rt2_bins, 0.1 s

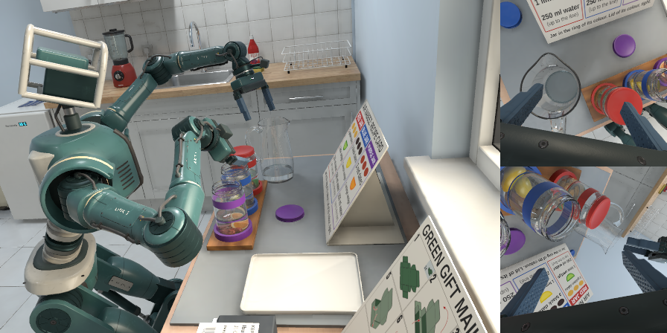R 429 -70 249, 58 65 -50, -28 73 63, 104. L 565 144 269, 20 -32 -93, -83 -55 1, 110. Base. Camera 265 -1125 637, 17 90 -39, 96 -24 -12

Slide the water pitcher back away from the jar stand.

0 128 127 129 119 101 140 13 136 133 125 141 137 140 1 128 128 128
